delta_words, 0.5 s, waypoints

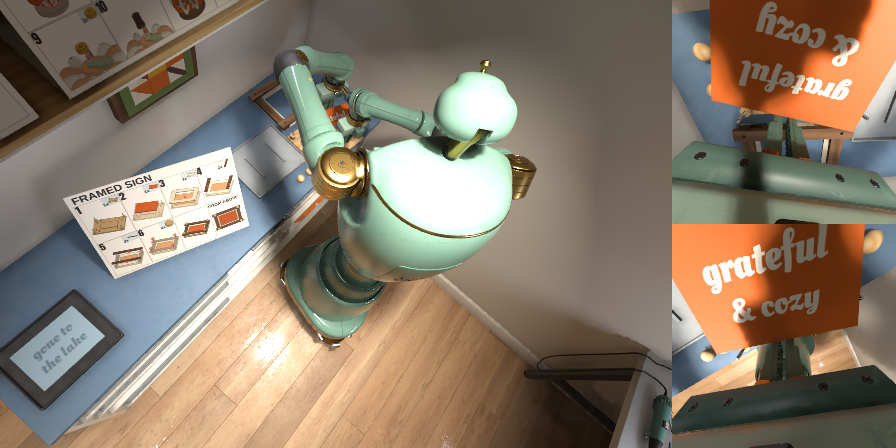R 317 1121 784, -1 100 0, 85 0 52, 6. L 242 1120 911, 1 100 0, -85 1 -53, 6. Base. Camera 1986, 23 90 37, 97 -24 0

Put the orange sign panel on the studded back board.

R right 2 up 1 away 12 tipaway 1 ccw 8 open 2 L left 11 near 8 tipnear 1 ccw 8 tipright 1 open 2 B500500500
